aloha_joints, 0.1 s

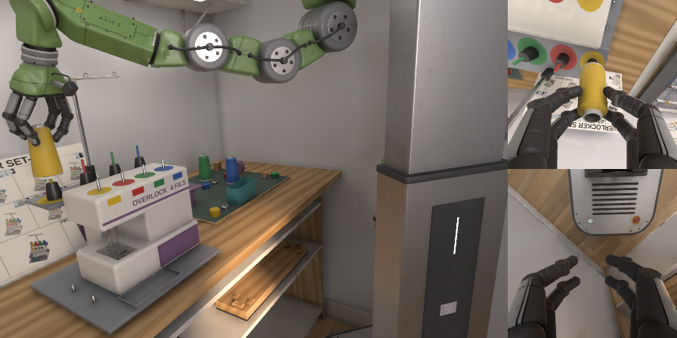R joints -28 -48 43 73 23 -81 -39, 229 -118 650, 0 0 -100, 0 100 0, 40, tips 18 -28 146, 18 28 147, -18 28 147, -18 -28 147. L joints 100 66 24 23 55 -122 -90, 21 876 1142, 18 27 -94, -81 59 1, 28, tips 19 22 145, 18 -22 146, -18 -20 145, -18 20 145. Torso joints 744. Base. Camera -758 586 1236, 94 -20 -27, -22 -97 -7
[1.742, 1.144, 0.427, 0.397, 0.963, -2.122, -1.577, 0.23, 0.019, 0.022, 0.145, 0.018, -0.022, 0.146, -0.018, -0.020, 0.145, -0.018, 0.020, 0.145, -0.486, -0.834, 0.750, 1.277, 0.403, -1.411, -0.682, 0.32, 0.018, -0.028, 0.146, 0.018, 0.028, 0.147, -0.018, 0.028, 0.147, -0.018, -0.028, 0.147, 0.744, 0.000, 0.000, 0.000]

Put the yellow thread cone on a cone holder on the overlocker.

[1.743, 1.081, 0.427, 0.435, 0.940, -2.084, -1.605, 0.11, 0.018, 0.010, 0.141, 0.020, -0.001, 0.137, -0.016, -0.004, 0.140, -0.016, 0.003, 0.139, -0.486, -0.834, 0.750, 1.277, 0.403, -1.411, -0.683, 0.32, 0.018, -0.028, 0.146, 0.018, 0.028, 0.147, -0.018, 0.028, 0.147, -0.018, -0.028, 0.147, 0.744, 0.000, 0.000, 0.000]
